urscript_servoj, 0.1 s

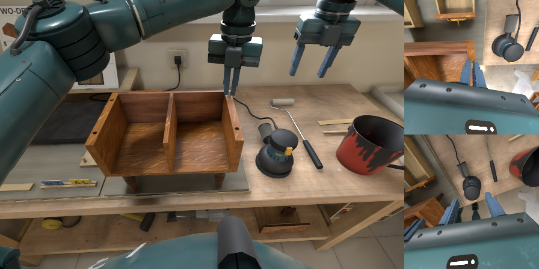R joints 103 22 -87 51 94 -103 30, 599 -194 314, 0 0 -100, 1 -100 0, 60. L joints 101 4 -88 59 99 -99 51, 536 -2 282, -1 0 -100, -8 -100 0, 7. Torso joints 490. Base. Head 8 45. Camera 110 11 540, 70 10 -71, 14 -99 0
servoj([1.7898, 0.3769, -1.5141, 0.8936, 1.6478, -1.8063, 0.5213]) # right
rq_move(116) # right
servoj([1.7658, 0.0724, -1.5392, 1.0279, 1.7265, -1.7194, 0.8872]) # left
rq_move(240) # left
set_torso([0.490])
set_base([0.000, 0.000, 0.0000])
set_head([0.1381, 0.7865])

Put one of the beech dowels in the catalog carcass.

servoj([1.7899, 0.3773, -1.5140, 0.8944, 1.6479, -1.8063, 0.5216]) # right
servoj([1.7574, 0.0750, -1.5416, 1.0352, 1.7213, -1.7122, 0.8907]) # left
rq_move(255) # left
set_head([0.1407, 0.7865])
